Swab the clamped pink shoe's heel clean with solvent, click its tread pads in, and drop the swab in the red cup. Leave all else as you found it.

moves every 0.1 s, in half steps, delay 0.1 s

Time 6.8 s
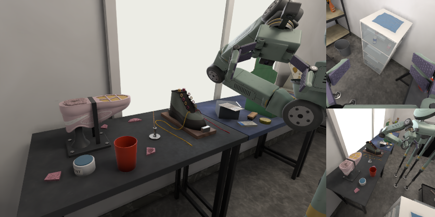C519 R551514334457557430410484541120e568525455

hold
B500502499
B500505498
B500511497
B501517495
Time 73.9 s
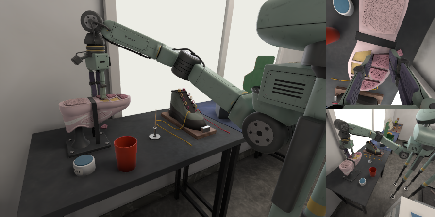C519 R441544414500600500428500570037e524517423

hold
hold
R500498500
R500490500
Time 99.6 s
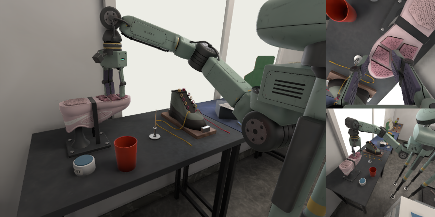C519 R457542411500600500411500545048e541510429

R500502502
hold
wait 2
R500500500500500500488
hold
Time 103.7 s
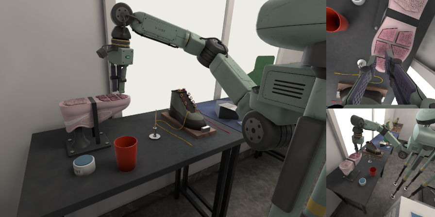C519 R461538412489599505429489569019e550506431

R549500506499534512500e560516526
R550504504499534514500
R552508504497532514503
R553512506495532512506e565520517
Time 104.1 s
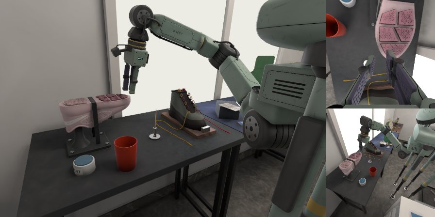C519 R472538413480598508450483585025e563509436

R551518508495532512500e563528517
R549522508495532514500e569524513
R549524506493534515503
R547524507493532515506
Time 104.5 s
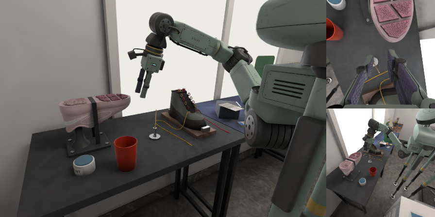C519 R482542415472596510472482594030e579513439

R547528507493532515500
R543528507491530515500
R537528505491530515500
R529528506491532515500
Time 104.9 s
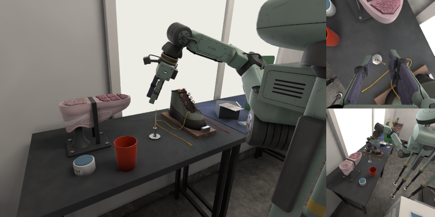C519 R493548416463592513501486599036e595518439

R520528504489530515500
R512530505489530515503
R504530504489528515500
R498524502491522513500
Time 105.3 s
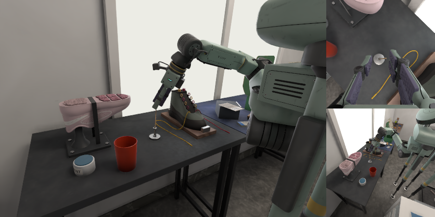C519 R497555417456588516525495597039e606523438

R498514502495514508500
hold
hold
R496514500500500498503
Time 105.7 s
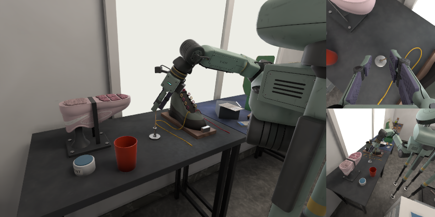C519 R497557418453586517534500594039e608526438

R492528503
R490538503
R488538503
R490532503
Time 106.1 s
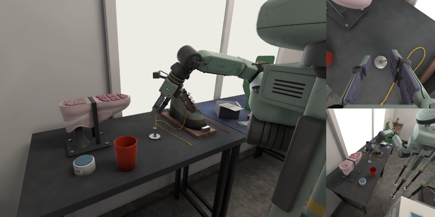C519 R495564418453587517534500594042e607527438

R494522502
R498512500
hold
R500500500
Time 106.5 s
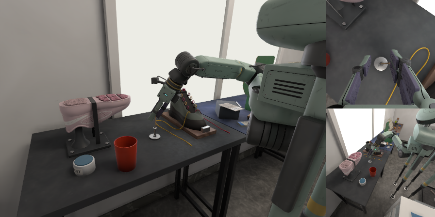C519 R494568419453587517534500594042e606529439

R500500500500500500460
R500500500500500500460
R500500500500500500460
hold
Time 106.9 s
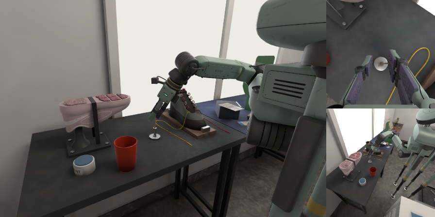C519 R494568419453587517534500594031e606529439

hold
hold
hold
hold
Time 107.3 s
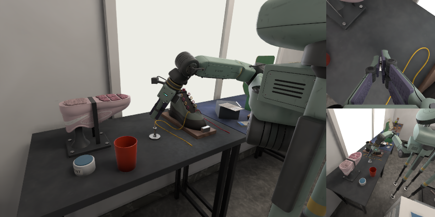C519 R494568419453587517534500594002e606529439

hold
hold
hold
hold
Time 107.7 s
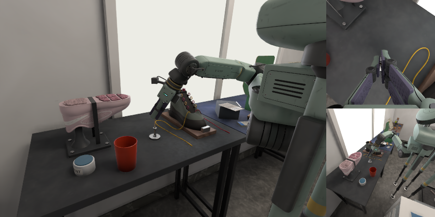C519 R494568419453587517534500594001e606529439

hold
hold
R500478500
R500454500
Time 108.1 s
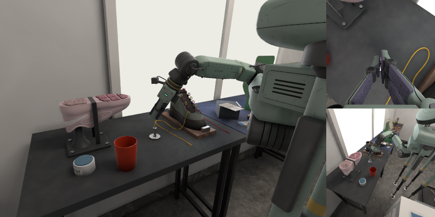C519 R494567419453587517534500594001e606529439

R500438500
R498436496
R490440477500500502500
R480448453
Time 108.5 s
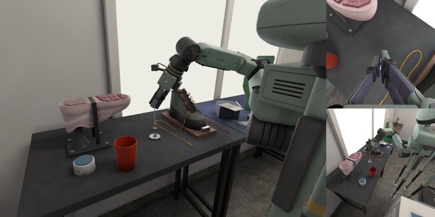C519 R494554418453587517534500594001e605523438

R471462430502502504500e446460500
R465472410e415480512
R463478405500502504500e391496518
R463476407500502504500e382494511
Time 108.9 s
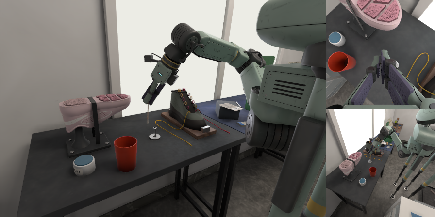C519 R487546401451585519535499594001e592516439

R465478406e383484497
R465480406502500504500e381482485
R465486406e388478474
R468496418500502504500e398490474
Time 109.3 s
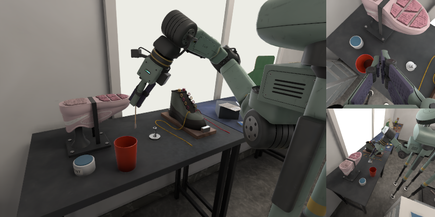C519 R479541380449584520536499593001e566512438

R478510442e427502483
R487520467498500502500
R495514486
R500506496
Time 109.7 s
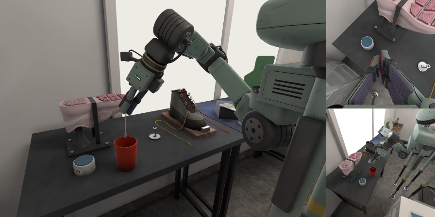C519 R475543369448583521537500593001e550511434

hold
hold
R498518502
R496540502
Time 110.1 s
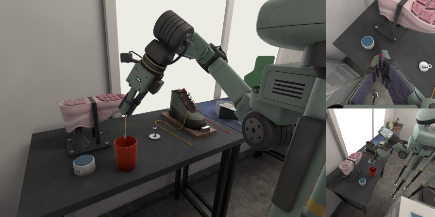C519 R475544369448583520537500593001e550511434

R494558502
R494570502
R494574502
R494570504e491530509
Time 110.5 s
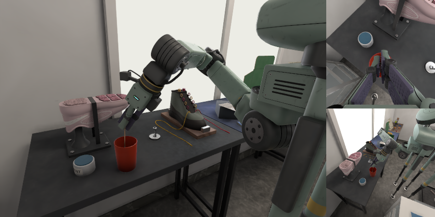C519 R474555369448583521537500593001e549515435

R496554502
R498536500
R500516500
hold
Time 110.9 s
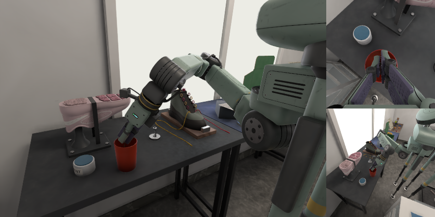C519 R473568370448583520537500593001e547520437

hold
hold
R498500500500500500518
hold
R500500500
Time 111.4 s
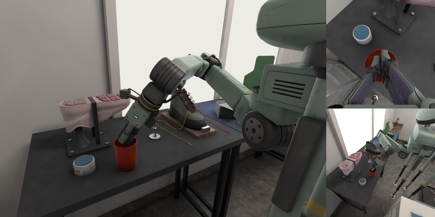C519 R472568370448583520537500593005e547520437

hold
hold
hold
R502488500500500498506
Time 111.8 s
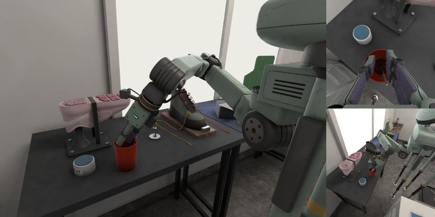C519 R472568370448583520537500593024e547520437

R502468500502500498500
R506452500502500500516
R514442497
R520440497500500500521
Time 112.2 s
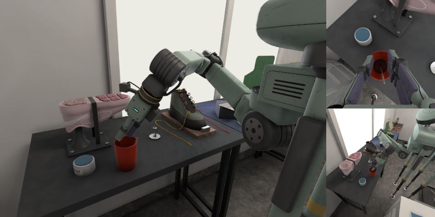C519 R473562370449583521537499593033e548517436

R523438492
R523438488500502500516e505478492
R523440486
R519446489
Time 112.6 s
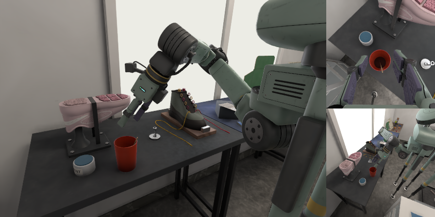C519 R478548368448583521537500593058e551512435

R514456493498500500500
R508472495
R504488498
hold
